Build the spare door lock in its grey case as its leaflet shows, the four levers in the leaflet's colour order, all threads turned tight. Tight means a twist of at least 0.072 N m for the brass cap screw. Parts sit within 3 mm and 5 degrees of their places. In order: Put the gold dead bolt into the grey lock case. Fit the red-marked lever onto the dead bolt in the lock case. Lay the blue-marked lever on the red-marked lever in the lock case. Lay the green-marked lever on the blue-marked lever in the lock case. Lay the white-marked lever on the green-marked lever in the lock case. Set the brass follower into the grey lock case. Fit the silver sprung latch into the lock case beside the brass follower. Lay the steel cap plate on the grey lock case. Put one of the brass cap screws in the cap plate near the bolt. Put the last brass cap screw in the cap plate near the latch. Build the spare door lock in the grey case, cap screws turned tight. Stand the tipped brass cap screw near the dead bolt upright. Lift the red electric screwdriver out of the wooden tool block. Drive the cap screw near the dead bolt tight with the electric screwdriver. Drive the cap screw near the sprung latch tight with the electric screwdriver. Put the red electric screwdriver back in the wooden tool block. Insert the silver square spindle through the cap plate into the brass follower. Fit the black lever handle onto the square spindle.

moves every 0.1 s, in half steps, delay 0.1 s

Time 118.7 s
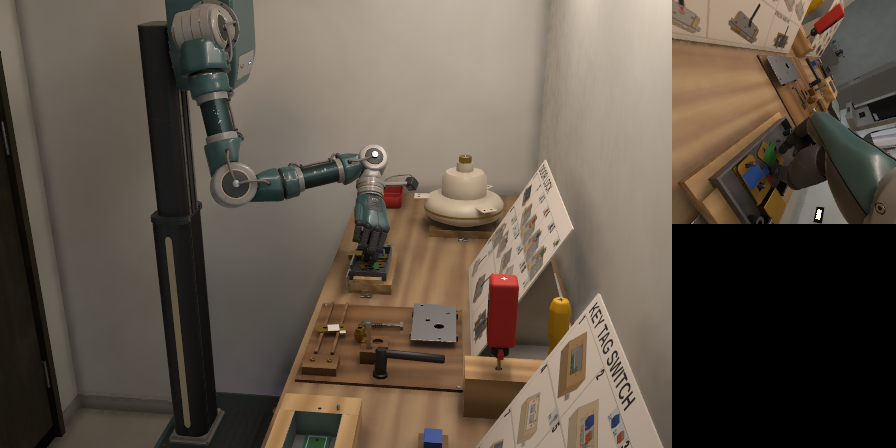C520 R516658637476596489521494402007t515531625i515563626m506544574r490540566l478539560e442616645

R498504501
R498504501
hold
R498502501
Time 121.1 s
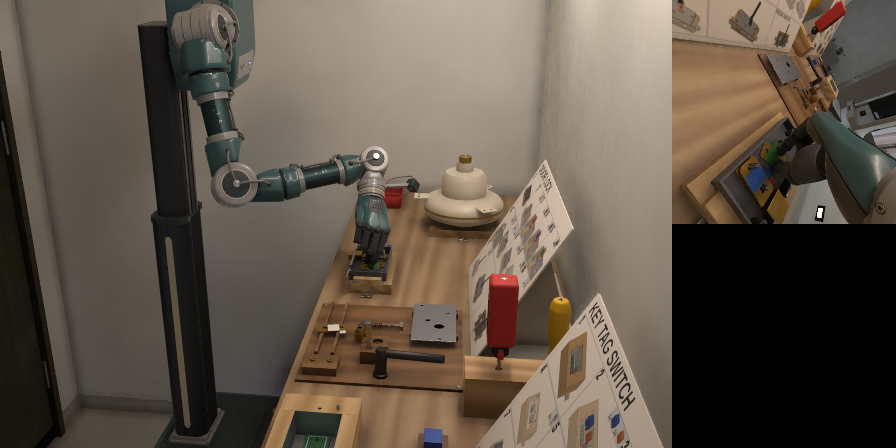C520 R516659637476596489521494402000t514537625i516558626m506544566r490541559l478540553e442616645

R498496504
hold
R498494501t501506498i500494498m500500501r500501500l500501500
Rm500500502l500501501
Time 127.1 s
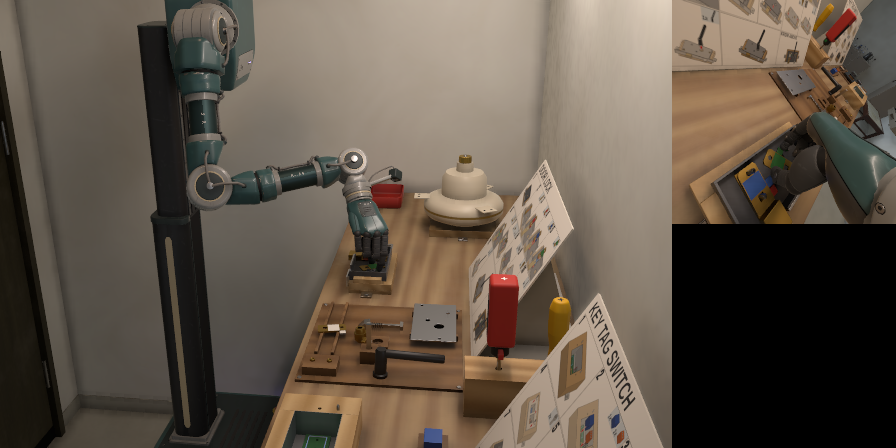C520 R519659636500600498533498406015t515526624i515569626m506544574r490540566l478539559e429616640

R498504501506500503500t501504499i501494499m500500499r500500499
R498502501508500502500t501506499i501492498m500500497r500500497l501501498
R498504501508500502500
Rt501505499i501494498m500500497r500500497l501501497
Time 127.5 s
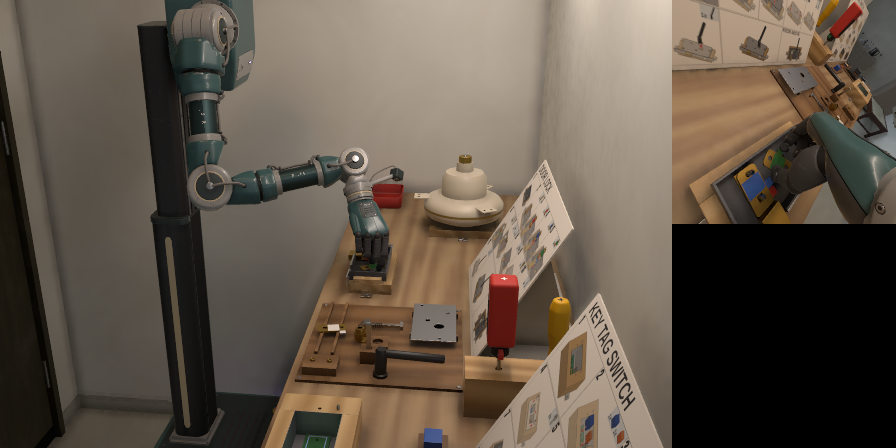C520 R519659635499600502533503406010t515529623i516565625m506544573r490540564l479539558e429616640

Ri500495499m500500497r500500497
Ri500496499m500500497l500500498
Rt500504499i500497500m500500497r500500497l500500498
Rt500503500i500498500m500500497l500500498
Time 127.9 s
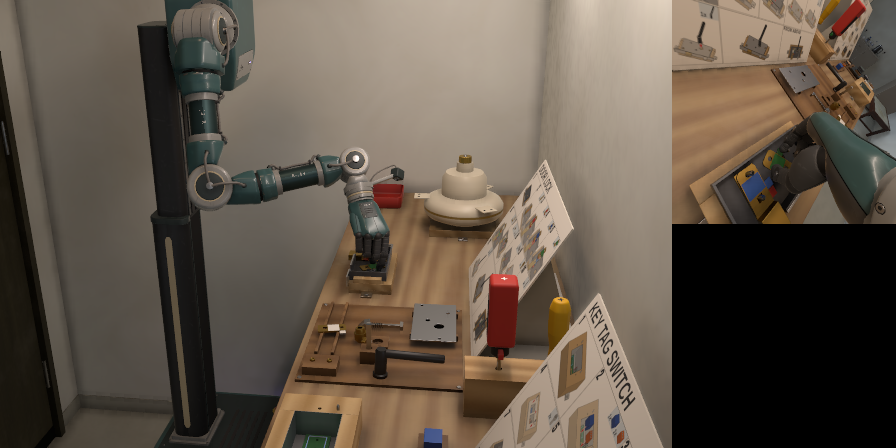C520 R519659635499600504533504406010t515529624i515564624m507544569r490540561l479540555e430616639

R496500505t500501500i500499500r500501498l500501498
R496496505498500501500t500499500i500501500r500501500l500501500
R497494506496502500500m500500502r500501501l500500501
R499494505495502499500i500502500m500500503r500500503l500499502
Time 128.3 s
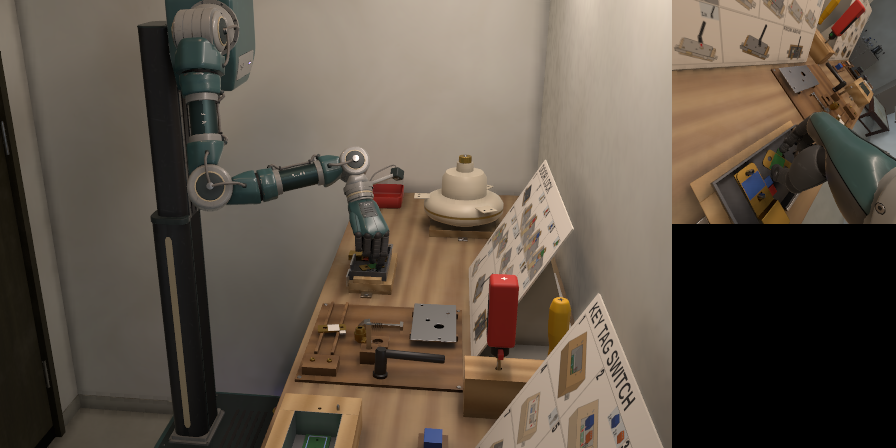C520 R519659636498600503533503406010t515529624i516564624m507544567r490541559l479541554e430616640

R498498504495500499500t500498501i500503501m500500505r500499505l500499503
R497502502m500501504l500500503
R498504501m500500502r500500504l500500503
R498504501m499500502
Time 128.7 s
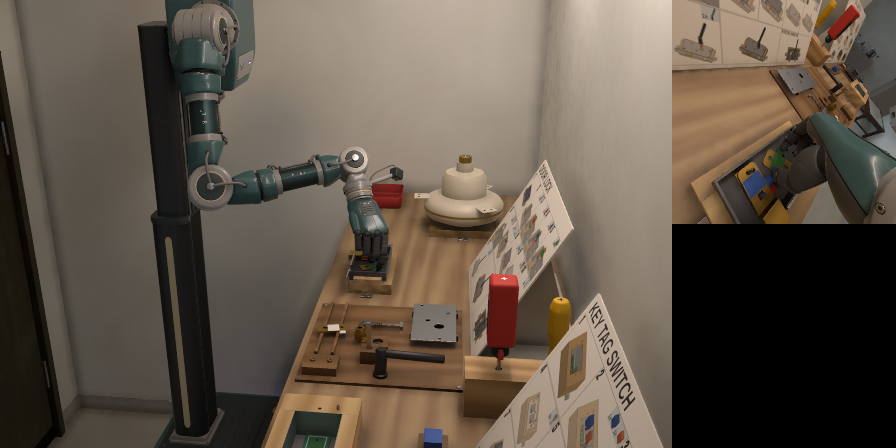C520 R519659636499600500533500406014t515527625i516568625m507544572r491540564l478540557e430616640

R499502503
Ri499500500m500500502l501500501
hold
Ri499499500
Rt500499500m500500501
hold
R498502501500494500500
R497502499500486500500
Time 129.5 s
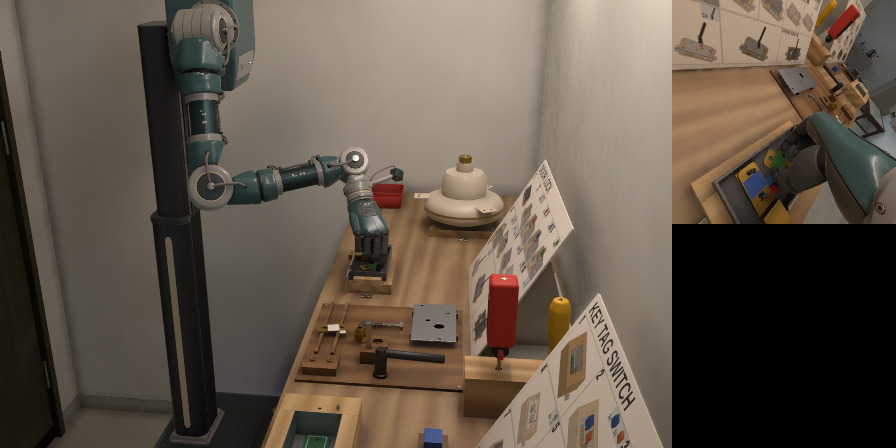C520 R519659636499600500533500406014t515526625i515568626m507544574r491541566l479540559e430616640

R496502498500482500500e485490474
R495502499500482500500
R496502498500482500500t500500499
R496502500500482500500
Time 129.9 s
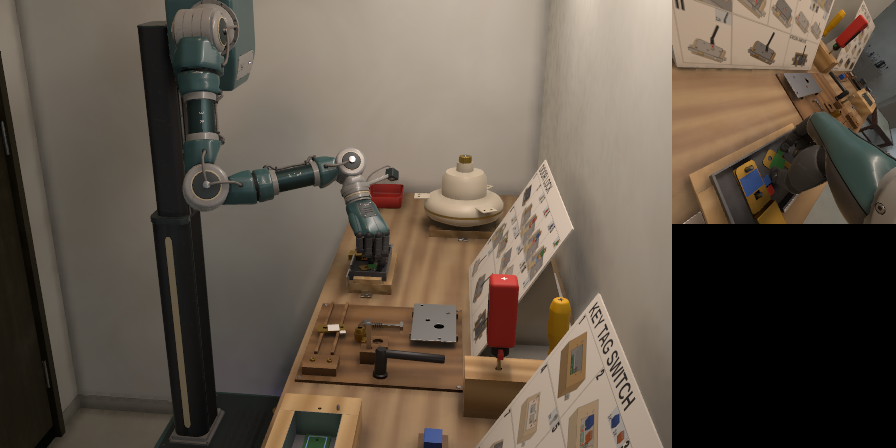C520 R519659635499600500542500409015t515526625i515567625m507544574r491541566l479540559e427615636

R495502499500482500500
R495502499500482500500t499501500
R496502498500482500500i501500500
R496502498500484500500
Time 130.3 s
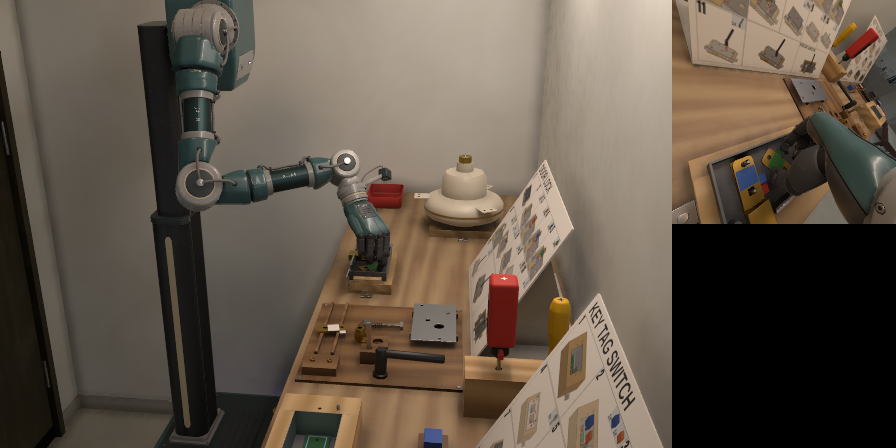C520 R519659634499600500553500415014t516526624i515566625m507544574r491541566l479540559e425613633

R496502500500490500500
hold
Ri500501500
Ri499501500
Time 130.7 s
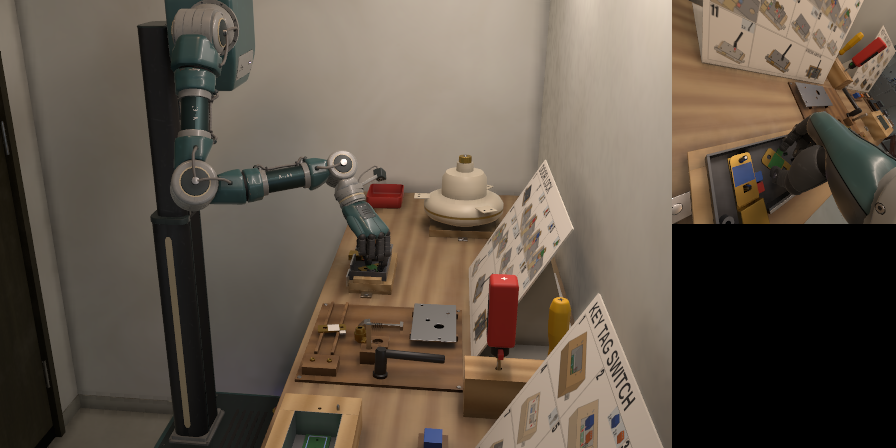C520 R518659634499600500559500419014t515526624i516567625m506544574r491541566l479540559e423611630

hold
R498502501500496500500t499500501
R498502501500490500500
R496502500500486500500
R495502499500486500500
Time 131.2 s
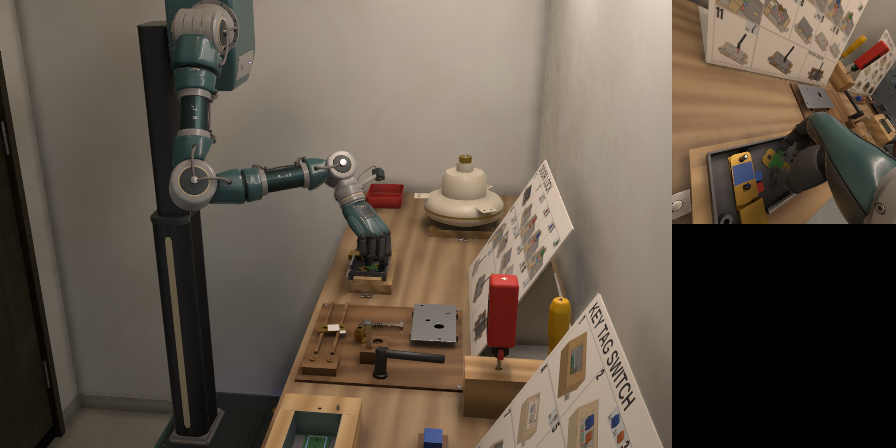C520 R519659634499600500563500422014t515527625i515568625m506544574r491541566l479540559e423611629

R495502499498486501500t498500500
R497502499498484501500
R496502500500488500500
R496502500500494500500t498499500
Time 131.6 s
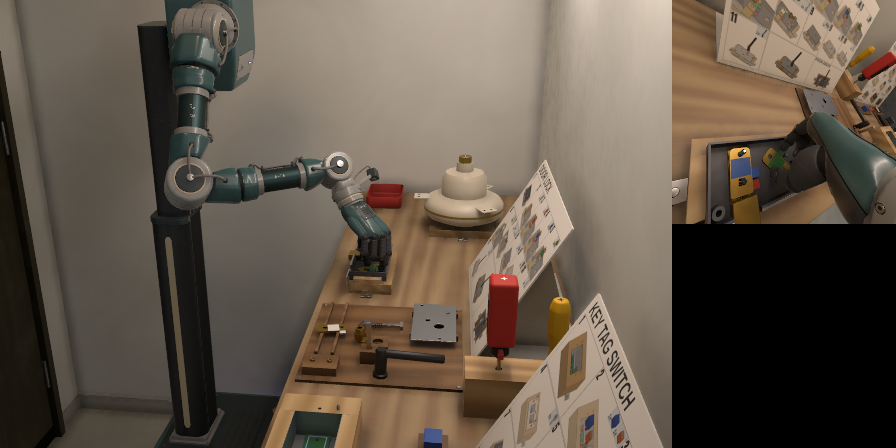C520 R518659633499600499570500429014t515527625i515568625m506544574r491541566l479540559e421609626

hold
hold
R497494502
R497488502
R497490502503506494500t500499500e493496495
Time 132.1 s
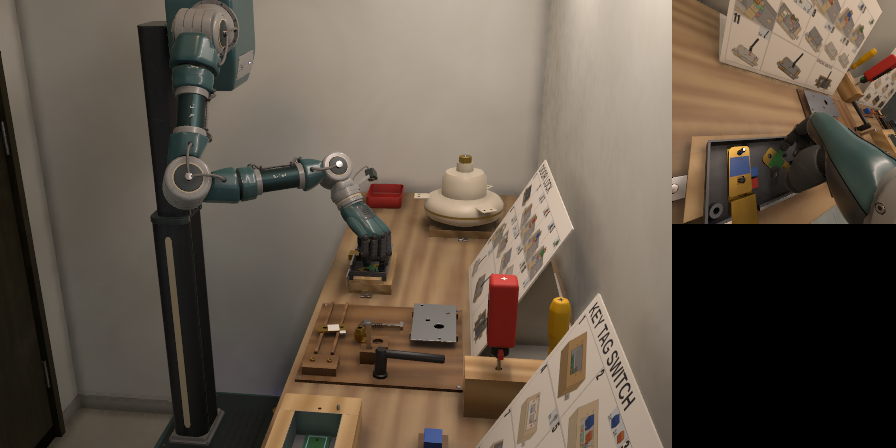C520 R518659633499600500571501430014t514527625i515568625m506544574r491541566l479540559e421608625

R497496502508514486500t501500500
R496500500509518483500
R496500500510520485500
R497500502510520485500
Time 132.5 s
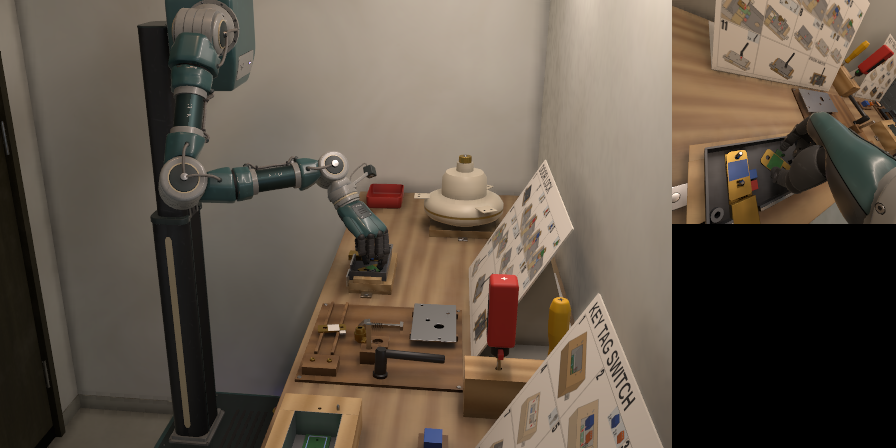C520 R518658633506600504565499424015t514526625i515568625m506544574r491541566l479540559e418609626

R497500502510518485500
R497500502506512490500
hold
hold
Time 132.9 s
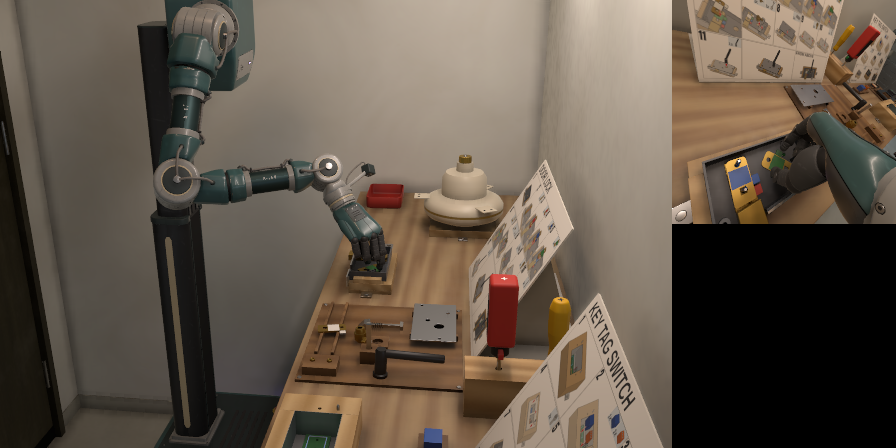C520 R518658633516598509556498417015t514526625i515568625m506544574r491541566l479540559e414610629

hold
Rt501496500i500505501
Rt500485502i499518502
Rt500472501i499529501
Rt500470499i500529498
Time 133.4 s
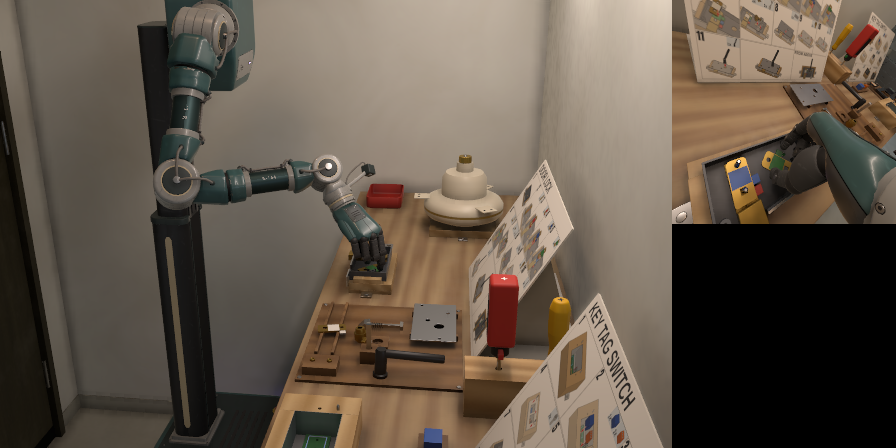C520 R518658633516598509555498417022t515522625i515574627m506544574r491541566l479540559e414610630

Rt500475496i501523496
Ri502519496
Rt500488497i503519495
R505498501501498497500t499486496i504521494
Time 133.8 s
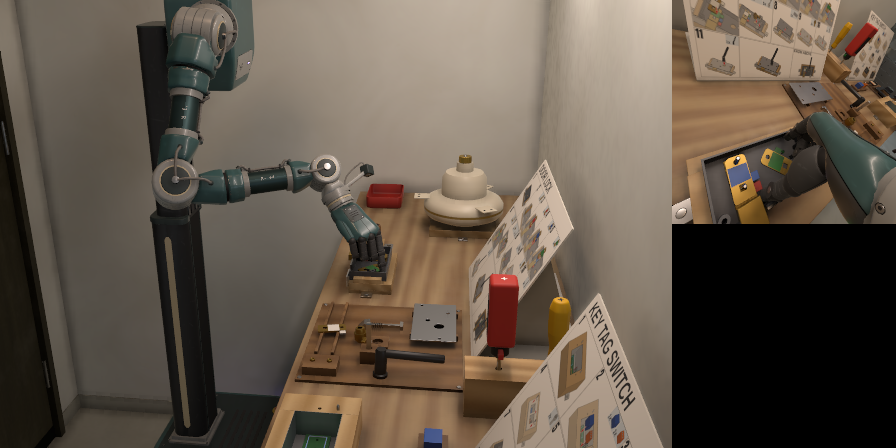C520 R517658633516598509555498416054t516498625i513591627m506544574r491541566l479540559e414611630

Rt499485496i505524493
Rt498483494i505527491
Rt498481493i506529490
Rt497483495i506525492
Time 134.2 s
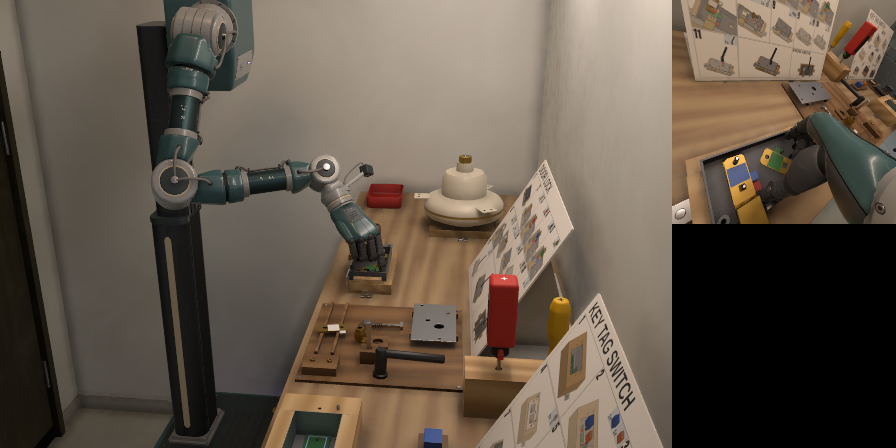C520 R517658633517598509554498416055t517498626i513593627m506544574r491541566l479540559e413610630

Rt498497498i503505498
Rt498504498i502496496
Rt498505498i502494495
Rt499508495i503491489
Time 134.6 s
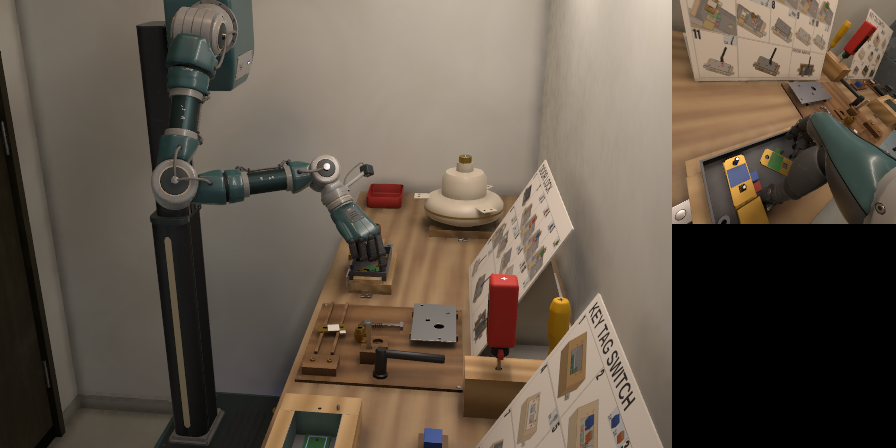C520 R517658633517598509554498416052t515500625i513590624m506544574r491541566l479540559e414611630

Rt500510489i503489484
Rt501512483i502490487
Rt501510486i502490493
Rt501511491i500497498
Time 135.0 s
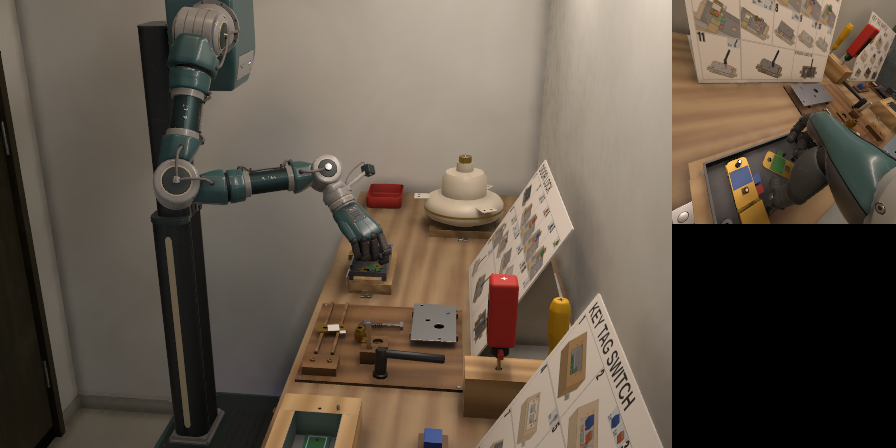C520 R518658633517598509555498417032t516513612i516576608m506544574r491541566l479540559e414610630

Rt500503497i501496499
Rt500504499i500498500
Ri501496499m500500499
Rt501510498i502490497m500500497r499500497l500500498
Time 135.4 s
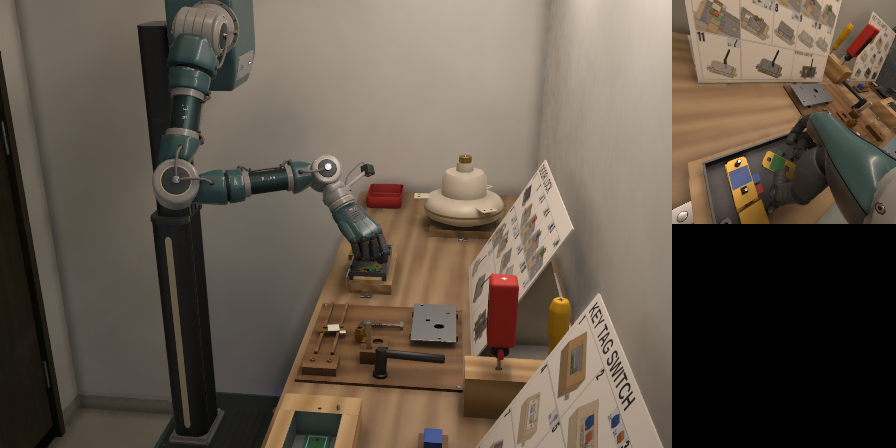C520 R518658633517598509556498417023t516520606i517572607m506544574r491541566l479540559e414610630

Rt500501500i500499500m500499500r499500500l500499500
Rt500505499i500497499m500500499r500500499l500500499
Rt500497501i499506502m500500502r500500502l500500501
Ri499504501l500500501
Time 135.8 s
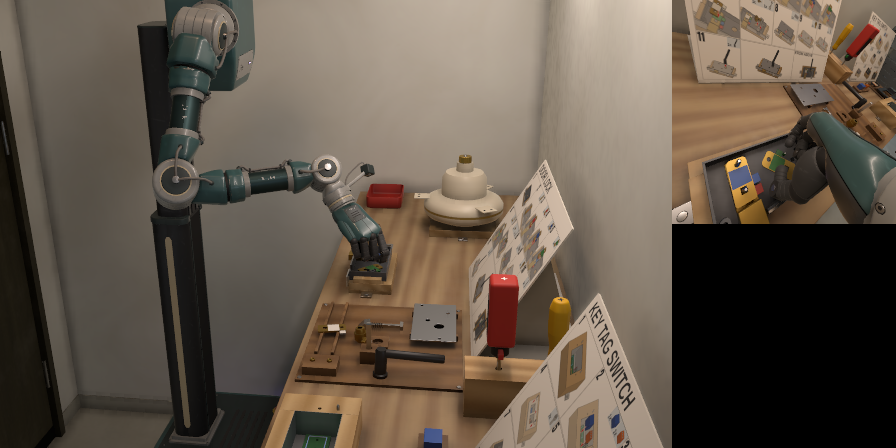C520 R518658633517598509556498417015t516525606i517567606m506543573r490540565l479539558e414610630

hold
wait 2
R499502503
R499504503
R499506503
